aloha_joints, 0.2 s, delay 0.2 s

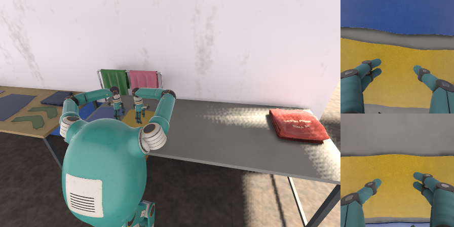R joints 118 30 -87 77 100 -80 -108, 520 42 879, 1 0 -100, -100 0 -1, 69, tips 0 -44 145, 12 42 147, -12 42 147. L joints 92 66 -63 99 -91 91 54, 523 224 878, 0 0 -100, 100 1 0, 69, tips 0 44 145, 12 -42 146, -12 -42 146. Torso joints 414. Base. Camera -531 -502 1683, 80 23 -55, 24 -97 -6
[1.614, 1.155, -1.101, 1.732, -1.593, 1.588, 0.944, 0.55, 0.000, 0.044, 0.145, 0.012, -0.042, 0.146, -0.012, -0.042, 0.146, 2.061, 0.518, -1.526, 1.349, 1.745, -1.394, -1.890, 0.55, 0.000, -0.044, 0.145, 0.012, 0.042, 0.147, -0.012, 0.042, 0.147, 0.414, 0.000, 0.000, 0.000]

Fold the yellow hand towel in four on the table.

[1.610, 1.146, -1.105, 1.722, -1.594, 1.586, 0.934, 0.55, 0.000, 0.044, 0.145, 0.012, -0.043, 0.146, -0.012, -0.042, 0.146, 2.055, 0.520, -1.529, 1.355, 1.737, -1.385, -1.886, 0.55, 0.000, -0.044, 0.145, 0.012, 0.042, 0.147, -0.012, 0.042, 0.147, 0.414, 0.000, 0.000, 0.000]
